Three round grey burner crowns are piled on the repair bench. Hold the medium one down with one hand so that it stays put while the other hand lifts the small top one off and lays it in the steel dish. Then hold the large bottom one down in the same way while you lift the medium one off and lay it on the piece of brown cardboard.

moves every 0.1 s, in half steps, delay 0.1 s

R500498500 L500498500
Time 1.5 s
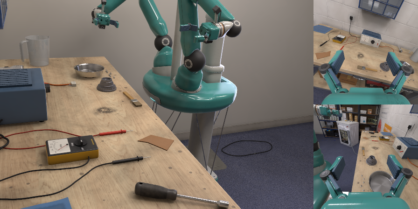C524 R442569656537507407408489463096e477529737 L533557563412507453453478586096e535519628

R501504495500502500500 L491504492500502496500
R505512485502504499500 L475512477499506491500
R508520474504508500500 L457520465499512482500
R510526465506510499500 L444526454499516475500
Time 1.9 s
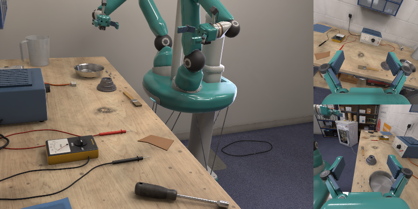C524 R442571654535508406407490465096e477529736 L530560559411511456455481587096e539518631

R510532457506512499486 L433532455499520470468
R512540452508516498500 L424538463499520470500
R512544449510518497500 L420544477498520469500
R512544449510518497500 L418546494498520469500
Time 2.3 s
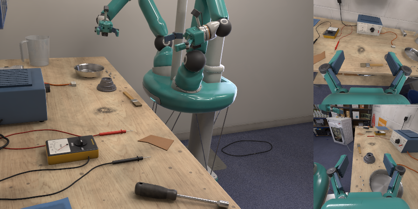C524 R445580644525512404404493474082e476528734 L514567551409530470466490593094e559517633

R512542449508516498500 L418546510498520469500
R511542447508516498500 L418544522498520469500
R511542447508518498500 L419544532498520469500
R512544449509518499500 L423544539498520469500
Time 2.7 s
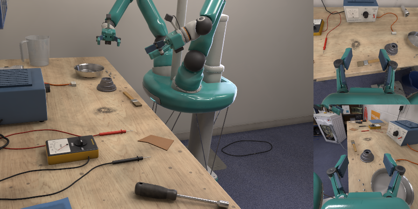C524 R447589632513518403401496486082e475529728 L496578553415550483479497598064e572519624

R513544451509516499500 L426544544498520469500
R512544449510516497500 L428542551498522469500
R512542449510518497500 L430540554498522469500
R512542449508518498500 L432540558498520469500
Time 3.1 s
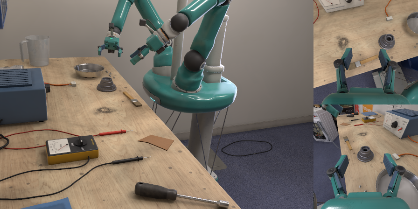C524 R450599621502524403400498498082e472530719 L480588563428569495495502600064e574521612

R512542449508516498500 L435538560499520470500
R511544450508516498500 L436538562499522470500
R511540455508516498500 L439538563499522470500
R509534460506516499500 L443536561499520470500
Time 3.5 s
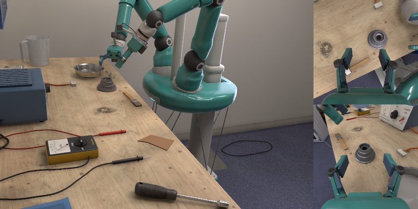C524 R452609610491530405400499510082e470532707 L466596576445584504511502599064e562522600

R508526466506512499500 L450530554499516475500
R507520473503508498500 L459524544499512482500
R504512484502506499500 L474514531500508488500
L489504513500504496500
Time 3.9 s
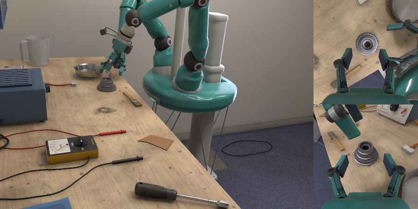C524 R454616603484534407402500517082e470535696 L455603587461592509522500598064e546524595

hold
R503496501
hold
hold
L503496501
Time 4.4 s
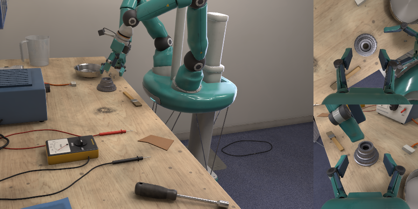C524 R454616603483534408402500518082e470535695 L455603587462592509523500597064e543524595

R501496502 L503494501
hold
hold
hold
R499504487 L497512502
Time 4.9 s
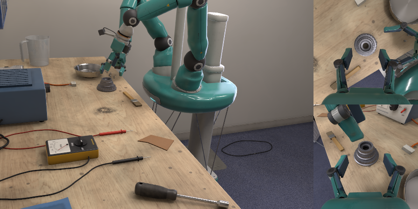C524 R454616603483534408402500518082e470535695 L455603587462592509523500597064e543524595

R496512470 L490530503
R493520456 L486546503
R490522450 L483550503
R493518460 L487542505
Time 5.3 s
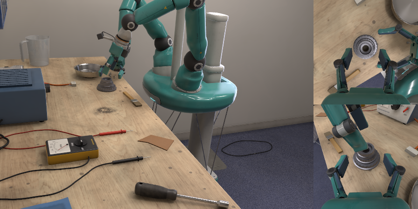C524 R453618597483534408402500518082e469538690 L453609588462592509523500597064e540525594

R496512472 L492530502
R498506480 L495518503
R499504487 L497512502
R499502494 L498506501
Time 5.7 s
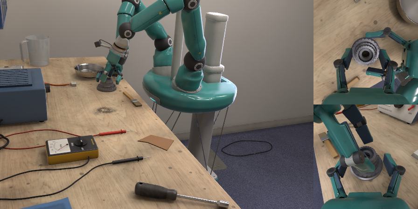C524 R452622590483534408402500518082e468542684 L451617589462592509523500597064e535527592

hold
hold
R503496501500500500471 L501496502500500500475
hold
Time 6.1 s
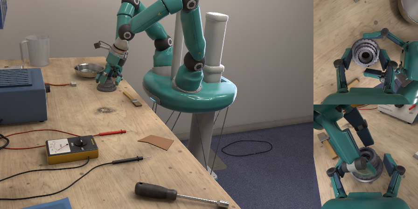C524 R451622589483534408402500518082e468543683 L450618589462592509523500597064e534528592

hold
R500498500
hold
hold
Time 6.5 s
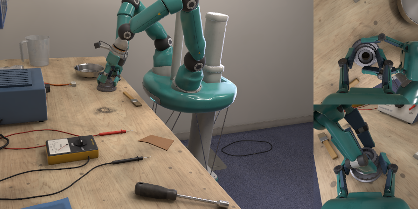C524 R452622589483534408402500518064e468543683 L450618589462592509523500597051e534527592

hold
hold
R500502500
R500506500 L502496499
L502480499
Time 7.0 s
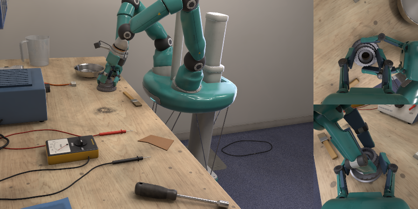C524 R451622589483534407402500518064e468543683 L450618589462592509523500597051e534527592

L496460500
L479442507500506500500
L459434517500512500500
L429452529500518500500
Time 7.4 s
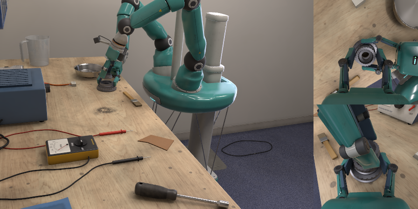C524 R451622589483533407402500518064e468543683 L449610589462592509524500597051e535526593

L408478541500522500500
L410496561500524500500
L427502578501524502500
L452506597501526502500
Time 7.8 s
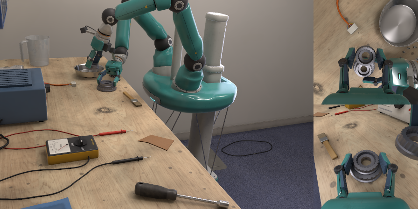C524 R451622589483533407402500518064e468543683 L432604598465592515539500592051e521530596

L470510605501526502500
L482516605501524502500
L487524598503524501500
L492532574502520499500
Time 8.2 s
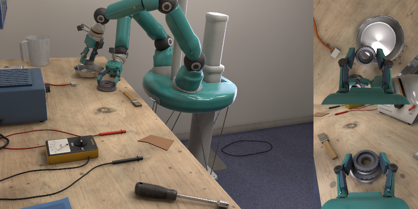C524 R451622589483533407402500518064e468543683 L424607620468592521556500583051e511533603

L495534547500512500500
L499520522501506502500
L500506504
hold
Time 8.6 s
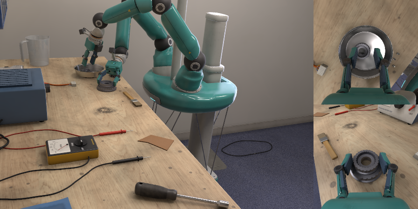C524 R451622589483533407402500518064e468543683 L422613632470592525564500577039e506535607

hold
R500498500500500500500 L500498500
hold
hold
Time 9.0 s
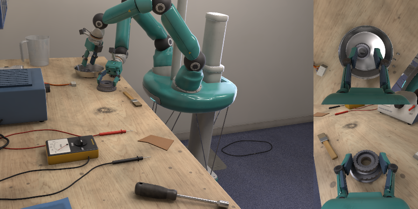C524 R451622589483533407402500518064e468543683 L422614631470592525564500577039e506535607

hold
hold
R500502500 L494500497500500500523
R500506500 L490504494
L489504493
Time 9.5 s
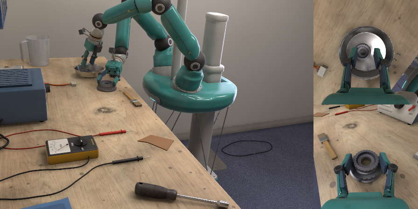C524 R451622589483533407402500518064e468543683 L421614631470592525564500577039e506535607

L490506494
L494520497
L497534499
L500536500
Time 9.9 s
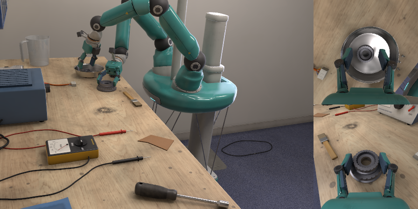C524 R451622589483532407402500518064e467543683 L420617630470592525564500577062e504537607

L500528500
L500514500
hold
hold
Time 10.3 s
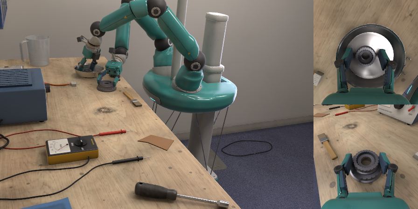C524 R451622589483532407402500518064e467543683 L419623630470592525564500577062e502539606

L502496499500500500477
hold
hold
hold
hold
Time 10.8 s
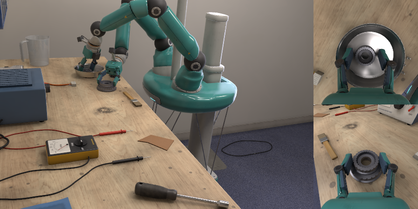C524 R451622589483532407402500518064e467543683 L420622630470592525564500577057e502539606

hold
hold
hold
L500488500
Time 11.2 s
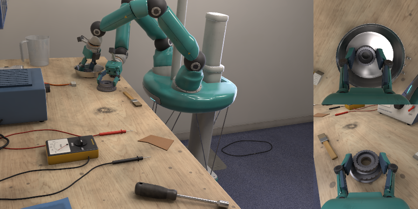C524 R451622589483532407402500518064e467543683 L420622630470592525564500577050e502539606

L504476502
L512476505
L518486508
L513492506
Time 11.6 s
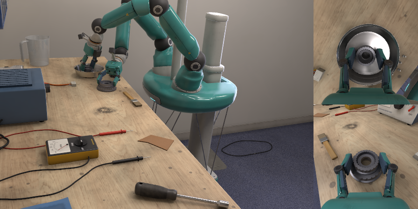C524 R451622589483532407402500518064e467544683 L421619631470592525564500577050e504537606

hold
hold
hold
hold
L500508500
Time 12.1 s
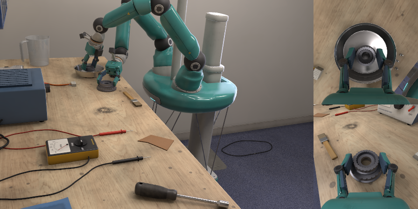C524 R451622589483532407402500518064e467544683 L422618632470592525564500577050e505536607

L500516500
L500516500
L500512500
L499508498
